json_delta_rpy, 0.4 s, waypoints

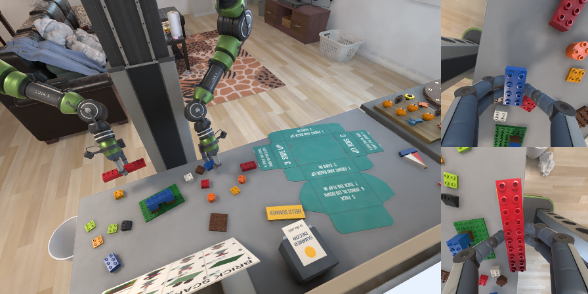R 165 -171 116, 0 -1 -100, -98 -19 0, 26, tips 0 -22 145, 12 21 146, -12 21 146. L 210 164 58, 0 0 -100, 95 31 0, 26, tips 0 21 144, 12 -22 146, -12 -22 146. Base. Camera 757 78 735, -67 16 -73, 29 95 -6

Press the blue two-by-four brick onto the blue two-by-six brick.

{"right": {"position": {"x": 0.8, "y": -0.6, "z": -0.2}, "rotation": {"roll": 0.1, "pitch": 0.1, "yaw": 0.0}, "grip": 0.09, "thumb": {"thumb_x": 0.0, "thumb_y": 13.7, "thumb_z": -4.3}, "index": {"index_x": 0.0, "index_y": -11.5, "index_z": -3.4}, "middle": {"middle_x": 0.0, "middle_y": -11.2, "middle_z": -3.9}}, "left": {"position": {"x": 59.4, "y": -149.0, "z": 41.8}, "rotation": {"roll": -0.2, "pitch": 0.1, "yaw": -2.8}, "grip": 0.09, "thumb": {"thumb_x": 0.0, "thumb_y": -16.1, "thumb_z": -6.0}, "index": {"index_x": 0.0, "index_y": 15.1, "index_z": -5.0}, "middle": {"middle_x": 0.0, "middle_y": 15.1, "middle_z": -5.0}}, "base": {"forward": 0.0, "left": 0.1, "turn_left": 0.0}}
